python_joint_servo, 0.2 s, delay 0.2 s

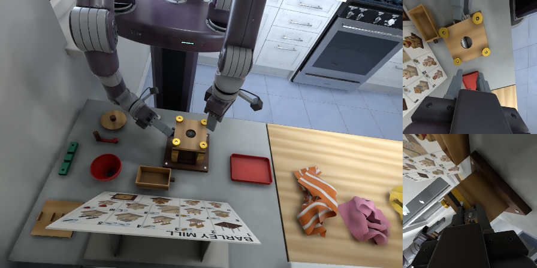R joints -10 74 29 97 -51 -87 101, 398 46 98, 43 87 -26, -50 -1 -86, 30. L joints 0 20 29 101 0 29 -119, 422 186 226, 0 0 -100, -87 50 0, 34. Torso joints 782. Base. Camera 804 92 716, -56 9 -83, -5 99 15
right.servo_j([-0.171, 1.284, 0.501, 1.691, -0.895, -1.517, 1.767])
right.gripper.move(0.030)
left.servo_j([-0.008, 0.356, 0.515, 1.768, -0.002, 0.502, -2.084])
left.gripper.move(0.034)
torso.move(0.782)
base.move(0.000, 0.000, 0.000)

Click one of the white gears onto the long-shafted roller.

right.servo_j([-0.245, 1.292, 0.487, 1.669, -0.830, -1.514, 1.800])
right.gripper.move(0.020)
left.servo_j([0.004, 0.361, 0.514, 1.764, 0.007, 0.502, -2.103])
base.move(0.000, -0.001, -0.001)
